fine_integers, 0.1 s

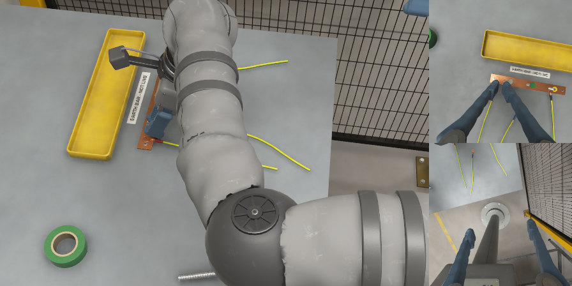R 327 -94 294, 0 0 -100, 17 -99 0, 124. L 651 121 39, 33 9 -94, 27 -96 0, 8. Camera 323 575 807, 24 -50 -83, -91 -41 -2
32682,-9407,29357,-31303,-2621,-4,12400,65143,12080,3886,-30195,-4098,-5353,830

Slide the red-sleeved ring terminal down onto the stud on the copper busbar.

32688,-9417,29355,-31308,-2621,-3,12400,64870,13220,3068,-30320,-2915,-6063,900
